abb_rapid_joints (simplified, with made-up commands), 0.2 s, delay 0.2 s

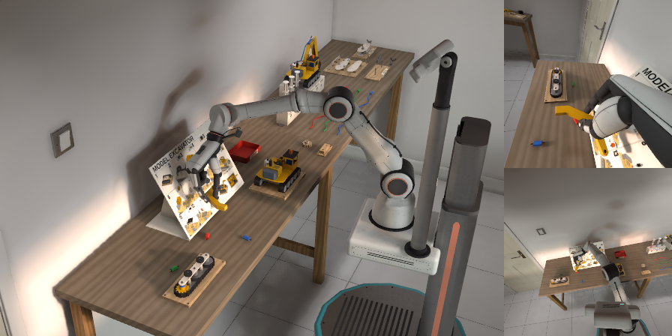R joints -11 33 73 22 76 -73, 663 298 152, -31 20 -93, 58 81 -2, 5, tips 22 48 177, 22 84 178, 10 64 88, -14 61 79, -31 59 72. Torso joints 426. Base. Camera -174 2011 1447, 31 -79 -53, -93 -37 0
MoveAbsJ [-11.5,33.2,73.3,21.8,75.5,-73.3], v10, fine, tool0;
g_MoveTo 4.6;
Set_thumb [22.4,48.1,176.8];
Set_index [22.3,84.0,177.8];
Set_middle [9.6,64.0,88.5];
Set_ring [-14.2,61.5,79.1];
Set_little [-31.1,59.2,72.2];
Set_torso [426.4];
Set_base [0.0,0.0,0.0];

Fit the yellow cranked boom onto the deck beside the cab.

MoveAbsJ [-7.5,30.4,77.0,23.3,77.8,-61.0], v100, fine, tool0;
g_MoveTo 0.0;
Set_thumb [23.5,59.2,173.8];
Set_index [23.3,74.0,174.8];
Set_middle [9.5,64.0,88.3];
Set_ring [-14.4,61.7,78.1];
Set_little [-30.4,59.1,72.3];
Set_base [-0.1,0.0,0.0];
